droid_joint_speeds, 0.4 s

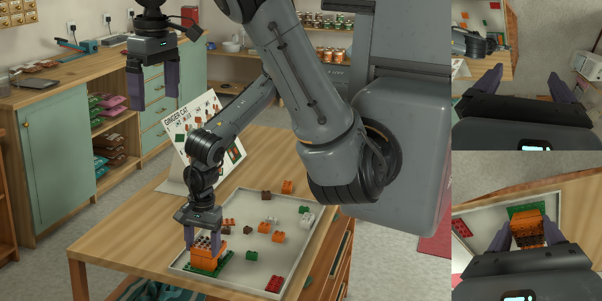R joints 95 -3 -122 80 -59 11 -104, 470 33 72, -1 0 -100, 99 15 -1, 62. L joints 162 23 -138 96 -81 60 139, 440 230 533, 0 0 -100, 0 100 0, 94. Torso joints 777. Base. Camera -202 997 831, 49 -78 -38, -85 -53 0

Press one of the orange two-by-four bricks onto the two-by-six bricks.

[-0.02, -0.01, -0.01, -0.02, 0.01, -0.01, -0.01, 0.44, 0.00, 0.00, 0.00, 0.00, 0.00, 0.00, 0.00, 0.00, -0.001, 0.000, 0.000, 0.000]
